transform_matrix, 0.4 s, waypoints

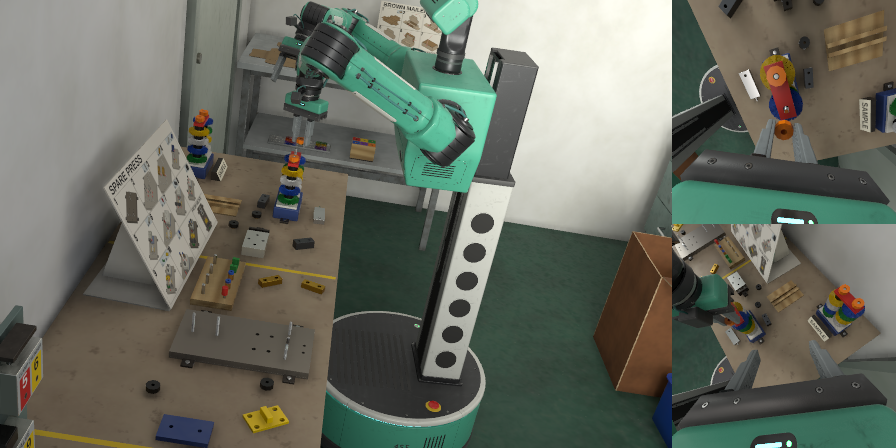R 473 -140 1102, 29 50 -82, 86 -51 0, 73. L 415 31 999, 0 0 -100, 86 -51 0, 26. Base. Camera 488 2007 1771, -9 -89 -46, -99 3 15
right matrix: 0.414 0.862 0.291 0.473 0.703 -0.506 0.499 -0.140 0.578 -0.002 -0.816 1.102; gripper: 0.073
left matrix: 0.510 0.860 0.002 0.415 0.860 -0.510 -0.002 0.031 0.000 0.002 -1.000 0.999; gripper: 0.026
base: 0.000 0.000 0.000

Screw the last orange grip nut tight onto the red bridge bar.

right matrix: 0.423 0.858 0.293 0.473 0.700 -0.514 0.495 -0.141 0.575 -0.005 -0.818 1.102
left matrix: 0.456 0.890 0.004 0.417 0.890 -0.456 0.001 0.035 0.003 0.003 -1.000 0.997; gripper: 0.000
